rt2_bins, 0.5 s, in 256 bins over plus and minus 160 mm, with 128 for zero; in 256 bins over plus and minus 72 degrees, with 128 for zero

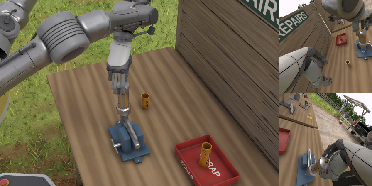R 530 82 237, -1 0 -100, -21 -98 1, 43, tips 14 20 133, 27 78 135, 7 81 135, -11 46 61. L 560 371 311, 0 0 -100, -87 50 0, 48, tips 13 -19 134, 25 -83 136, 7 -83 135, -11 -43 71. Base. Camera 639 -883 1036, -4 76 -65, 100 6 0

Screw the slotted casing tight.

0 128 128 128 128 128 128 60 126 117 128 127 141 128 128 142 128 128 127 134 128 128 128 128 128 128 137 128 128 128 128 128 128 128 128 128 128 128 128 128 128 128
